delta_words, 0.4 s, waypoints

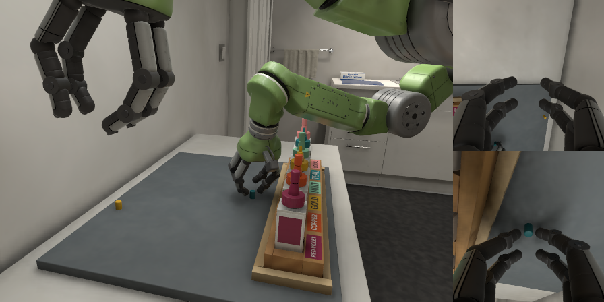R 63 308 703, -10 94 34, -96 0 -27, 19, tips 18 -18 146, 18 18 147, -18 18 147, -18 -18 147. L -121 58 307, -25 97 -2, -95 -24 20, 33, tips 18 24 147, 18 -24 147, -18 -24 146, -18 24 147. Base. Camera 355, 0 31 95, 100 -2 0

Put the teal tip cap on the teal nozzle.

R left 1 down 5 tipaway 0 close 14t500506500i500493500m500493500r500507500 L right 0 open 1i500499500m500500500r500500500 B500500500
